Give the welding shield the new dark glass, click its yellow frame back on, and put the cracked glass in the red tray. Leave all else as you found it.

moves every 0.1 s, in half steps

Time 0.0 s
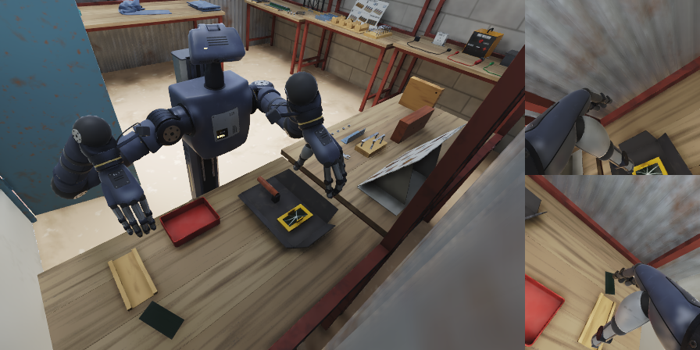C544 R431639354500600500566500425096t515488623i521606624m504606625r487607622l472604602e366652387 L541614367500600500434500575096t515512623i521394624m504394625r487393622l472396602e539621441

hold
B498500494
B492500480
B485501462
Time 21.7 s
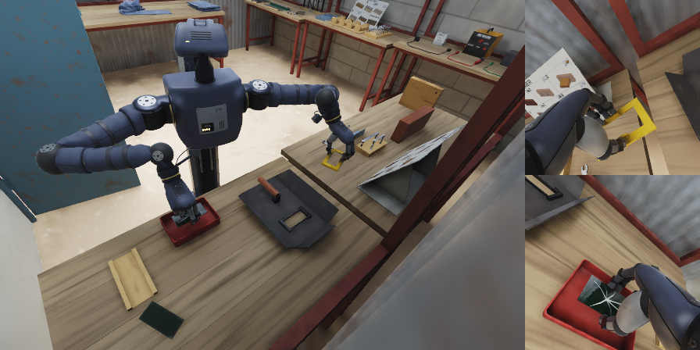C544 R451681386500600500562500422046t515516625i524577625m507577625r490543556l478542551e355639399 L583655445500600500417500556042t516481625i521424626m504424626r488431622l473428609e586635532

R497534501t502515497m499493499
R500534500
R500530500
R500516500
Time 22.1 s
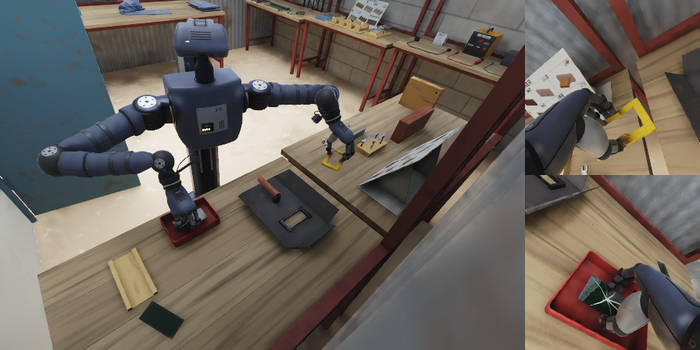C544 R451689386500600500562500422046t515516624i523578625m506577625r490543556l478542551e354642400 L583655445500600500417500556042t515481624i521424626m504424626r488431622l473428609e586635532

hold
hold
Rt500511499i500495500m500494499
Rt500504500i500498500m500498500
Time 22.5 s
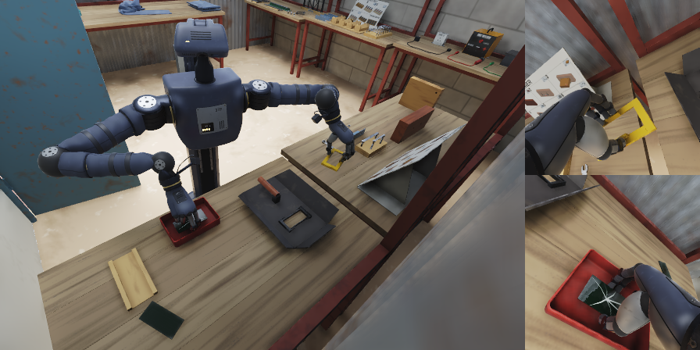C544 R451689386500600500562500422047t515516624i524578625m506578625r490543556l478542551e354642400 L583655445500600500417500556042t515481624i521424626m504424626r488431622l473428609e586635532

Rt500499500i500501500m500501500
Rt500498500i500502500m500502500
Rt500497500i500503500m500504500
Ri500503500
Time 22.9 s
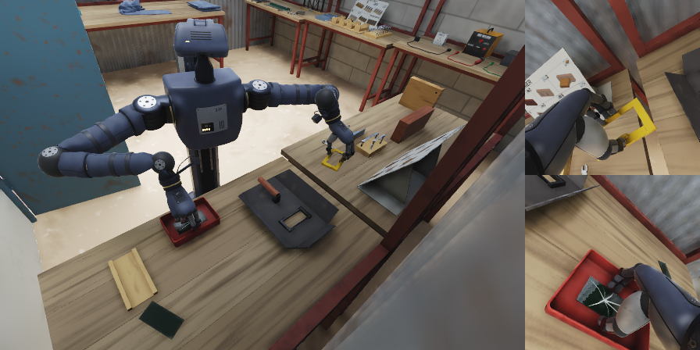C544 R451689386500600500562500422051t515514624i524580625m506580626r490543556l478542551e354642400 L583655445500600500417500556042t515481624i521424626m504424626r488431622l473428609e586635532

Rt500498500i500502500r500499502l500499501
Rr500498504l500498504
Rr500497505l501497504
Rr500499506l501499505
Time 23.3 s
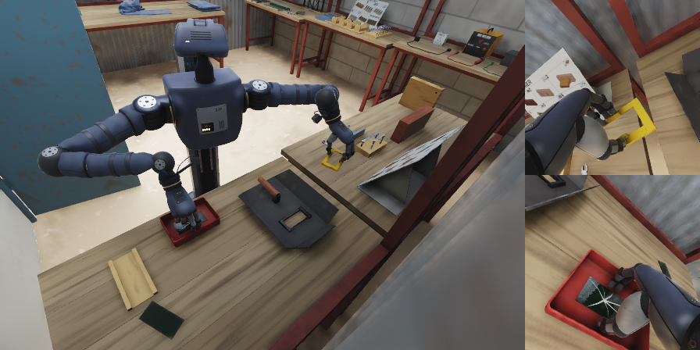C544 R451689386500600500562500422055t515512624i524582625m506582626r490541559l478540554e354642400 L583655445500600500417500556042t515481624i521424626m504424626r488431622l473428609e586635532

hold
Rr500501504l500500502
R500498500r500500502l500500502
R500486500r500500502
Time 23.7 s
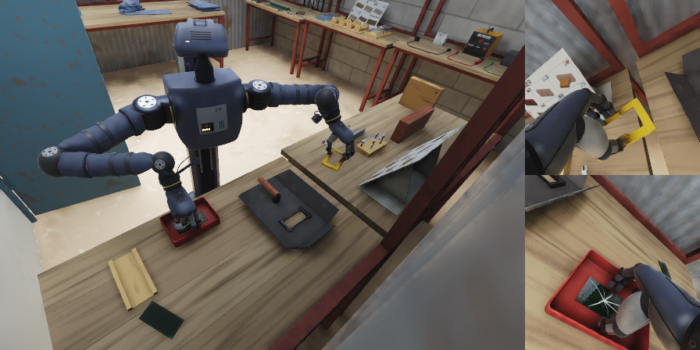C544 R451689386500600500562500422055t515512624i524582625m506582626r490541565l478539558e354642400 L583655445500600500417500556042t515481624i521424626m504424626r488431622l473428609e586635532

R500468500r500499501l501500502
R499452502r500499501
R499444502
R500450500e505476496
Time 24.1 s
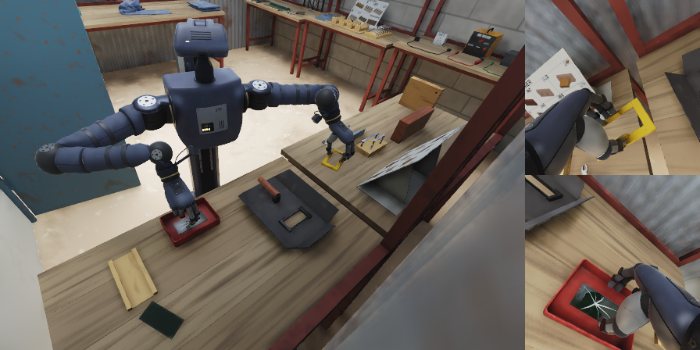C544 R451678386500600500562500422055t515512624i524582625m506582626r490540566l479539559e354638399 L583655445500600500417500556042t515481624i521424626m504424626r488431622l473428609e586635532

R500464500e499480497
R500482500
R500494500
hold
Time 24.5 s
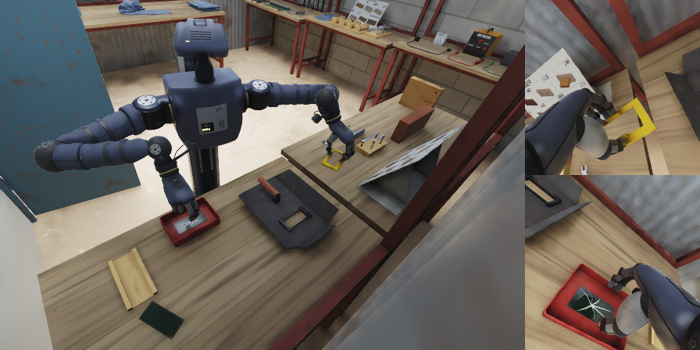C544 R451674386500600500562500422055t515512624i524582625m506582626r490540566l479539559e355636399 L583655445500600500417500556042t515481624i521424626m504424626r488431622l473428609e586635532

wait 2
Rt500497501i499504501m500495498
Rt500490501i497512501m499481489
Rt500482500i495518500m499468471
Rt500480498i494516498m500468458
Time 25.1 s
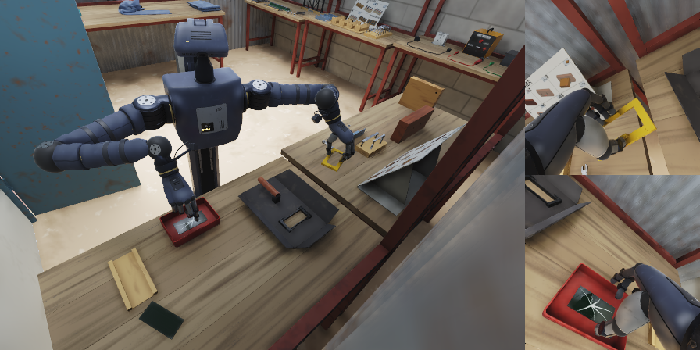C544 R451675386500600500562500422063t515498625i520598626m505555605r490540566l479539559e355636399 L583655445500600500417500556042t515481624i521424626m504424626r488431622l473428609e586635532

Ri494512497m501483464
Rt500493498i498505498m500494482
Ri498505498m501499491
hold
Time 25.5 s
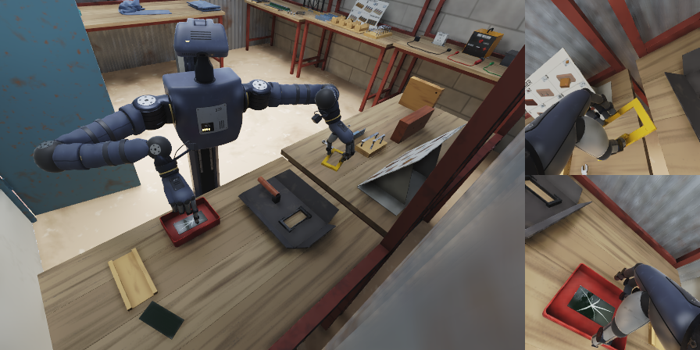C544 R451675386500600500562500422071t515488623i516605624m506544577r490540566l479539559e355636399 L583655445500600500417500556042t515481624i521424626m504424626r488431622l473428609e586635532

hold
hold
R498500485500506500500t500512502i500487502
R497500466500514500500t500516500i500482498
